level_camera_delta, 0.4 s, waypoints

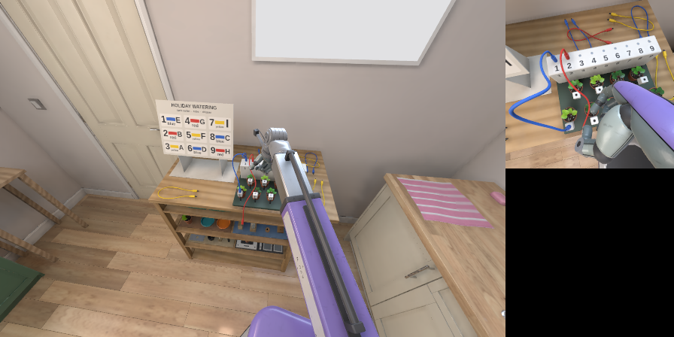R 3 553 587, -67 73 -15, 54 61 58, 9, tips 18 28 104, 18 67 105, 6 36 87, -8 32 78, -18 33 71. Base. Head 18 43. Camera 1686, 0 68 74, 100 0 0

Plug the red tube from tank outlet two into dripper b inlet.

R479628424500538485499t500500500i500500500m500500499r500500500l500500500 B500500500
